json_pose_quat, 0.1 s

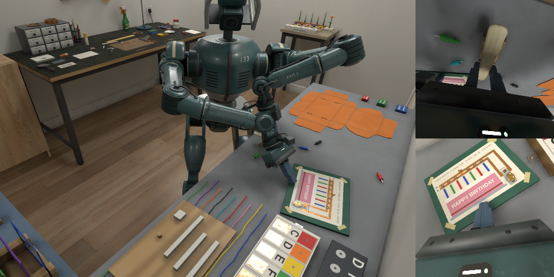R 521 187 24, 50 47 -73, 67 -74 -1, 0. L 322 169 51, 26 31 -92, -77 64 0, 23. Base. Camera 1166 -132 635, -82 5 -57, 4 100 3
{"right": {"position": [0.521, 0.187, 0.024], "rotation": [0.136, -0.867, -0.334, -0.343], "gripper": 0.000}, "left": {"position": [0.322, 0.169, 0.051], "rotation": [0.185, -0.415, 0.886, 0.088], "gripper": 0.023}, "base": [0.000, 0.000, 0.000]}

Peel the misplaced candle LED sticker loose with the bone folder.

{"right": {"position": [0.521, 0.187, 0.016], "rotation": [0.134, -0.870, -0.335, -0.337]}, "left": {"position": [0.323, 0.168, 0.049], "rotation": [0.184, -0.415, 0.887, 0.087], "gripper": 0.000}}
